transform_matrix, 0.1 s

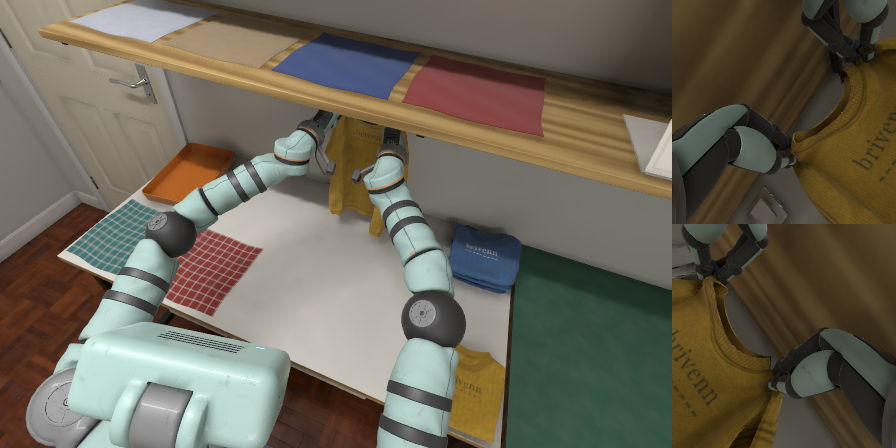R 839 -29 1216, 93 0 -37, 36 24 90, 0, tips 13 33 105, 18 41 105, 4 38 105. L 838 107 1216, 93 0 -38, -37 24 -90, 0, tips 11 -36 104, 19 -43 106, 4 -36 103. Base. Camera 118 -149 1641, 64 22 -74, 38 -92 5
right matrix: -0.091 0.360 0.928 0.839 0.970 0.242 0.001 -0.029 -0.224 0.901 -0.371 1.216; gripper: 0.000; thumb: 0.013 0.033 0.105; index: 0.018 0.041 0.105; middle: 0.004 0.038 0.105
left matrix: -0.095 -0.365 0.926 0.838 -0.970 0.242 -0.003 0.107 -0.223 -0.899 -0.377 1.216; gripper: 0.000; thumb: 0.011 -0.036 0.104; index: 0.019 -0.043 0.106; middle: 0.004 -0.036 0.103
base: 0.000 0.000 0.000

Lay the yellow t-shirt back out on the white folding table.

right matrix: -0.095 0.378 0.921 0.840 0.969 0.247 -0.001 -0.029 -0.228 0.892 -0.390 1.209; thumb: 0.019 0.073 0.079; index: 0.015 0.016 0.089; middle: 0.005 0.025 0.096
left matrix: -0.097 -0.374 0.922 0.839 -0.970 0.244 -0.003 0.108 -0.224 -0.895 -0.386 1.209; thumb: 0.019 -0.073 0.079; index: 0.014 -0.015 0.089; middle: 0.005 -0.028 0.097
